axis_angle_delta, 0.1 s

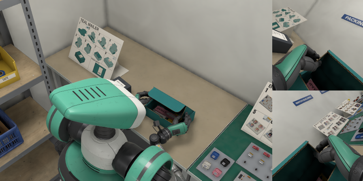R 551 -53 130, 94 33 -5, 33 -91 24, 0, tips 18 42 123, 19 58 127, 5 55 126, -12 48 120, -28 49 109. L 557 160 129, 91 -42 -5, -42 -87 -26, 0, tips 17 -44 123, 21 -60 128, 2 -56 125, -12 -56 120, -28 -49 110. Base. Camera -379 -485 1269, 56 45 -70, 63 -77 0

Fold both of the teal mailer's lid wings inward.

right position: 0.0 0.5 -0.3; rotation: -0.19 0.49 0.85 1.6; gripper: 0.0; thumb: -0.1 1.4 -0.6; index: 0.1 -1.5 -0.5; middle: 0.0 -0.7 -0.3; ring: 0.0 -0.1 0.0; little: 0.0 0.0 0.0
left position: 0.1 -0.6 -0.4; rotation: 0.22 0.40 -0.89 1.5; thumb: -0.5 -1.7 -0.8; index: -0.1 2.3 -0.9; middle: 0.2 1.0 -0.5; ring: -0.1 0.0 0.0; little: 0.0 0.0 0.0
base: 0.0 0.0 0.0
